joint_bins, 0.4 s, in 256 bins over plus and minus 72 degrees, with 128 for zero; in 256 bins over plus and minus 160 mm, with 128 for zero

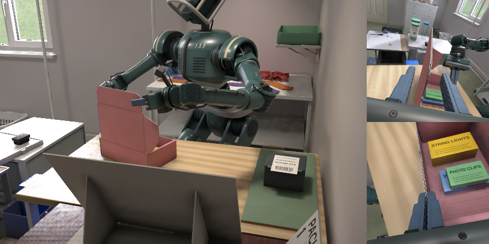R joints 52 27 -58 92 -87 70 -52, 450 17 67, -13 73 -67, 98 18 0, 2. L joints 65 51 -48 69 138 -76 110, 566 233 260, 16 -95 -26, -99 -17 2, 42. Torso joints 298. Base. Camera 1232 1168 594, -63 -70 -34, -74 68 -2

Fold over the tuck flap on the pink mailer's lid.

128 128 128 128 128 128 128 0 128 127 128 128 128 129 129 0 128 128 128 128
